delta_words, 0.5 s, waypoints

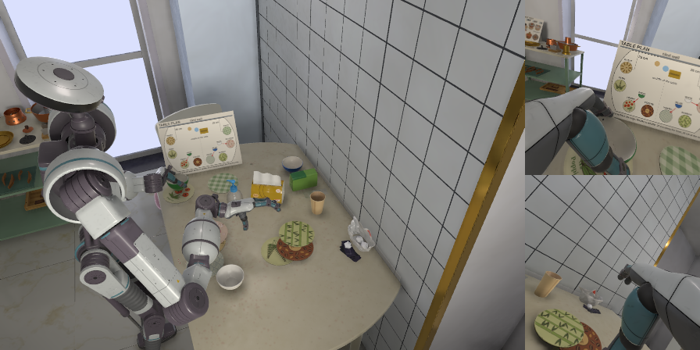R -50 1258 1230, 66 75 -2, 75 -66 -2, 119, tips 21 -37 137, 30 153 138, 5 153 139. L -494 1353 1621, 53 73 44, 64 0 -77, 101, tips 22 0 154, 29 -120 157, 5 -122 155. Base. Camera 1441, -3 64 77, 100 4 0

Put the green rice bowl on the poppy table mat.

R down 1 tipaway 0 close 1t500501500i500499501m500499501 L left 8 down 36 tipaway 0 close 15t500486502i500503501m502508500 B499500500
